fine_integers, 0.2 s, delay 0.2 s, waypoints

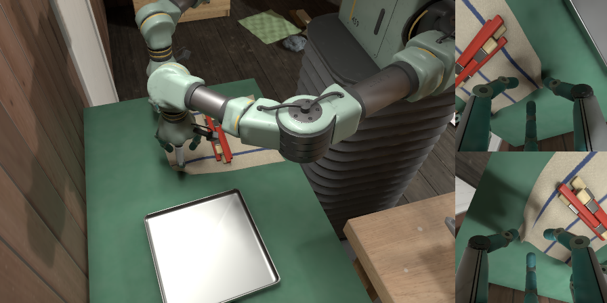R 603 -72 62, -2 11 -99, -18 98 11, 48, tips 0 -32 146, 28 16 146, -27 16 146. L 596 114 61, -1 -11 -99, 10 99 -11, 48, tips 0 32 147, 28 -16 147, -27 -16 147. Base. Camera 613 714 753, -14 -63 -76, -98 22 0
60264,-7203,6156,2823,-31168,-1735,4796,0,-3220,14634,2773,1617,14641,-2749,1568,14640,59574,11382,6073,-1505,-31272,1674,4825,0,3232,14705,2783,-1637,14691,-2747,-1597,14659,0,0,0

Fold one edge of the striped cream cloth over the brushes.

61914,-7664,6087,3444,-31177,-895,4852,0,-3201,14690,2792,1640,14665,-2753,1580,14635,61106,11974,6103,-2082,-31274,896,4904,0,3270,14675,2802,-1655,14695,-2830,-1594,14673,28,19,-4
